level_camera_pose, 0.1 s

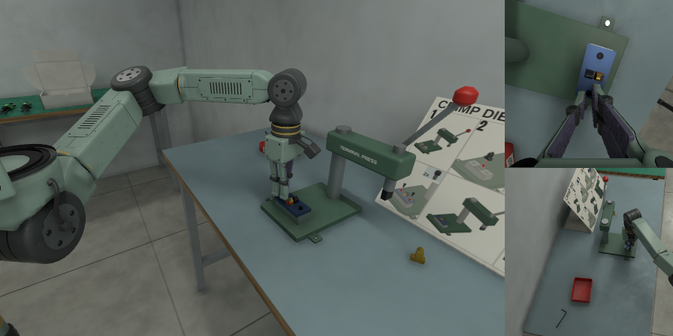R 72 350 548, 1 100 0, -69 1 -72, 9. Base. Camera 416, 0 47 88, 100 1 0
R518587387501600500431501428009 B500500500

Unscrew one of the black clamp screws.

R518587387501600500434500425005
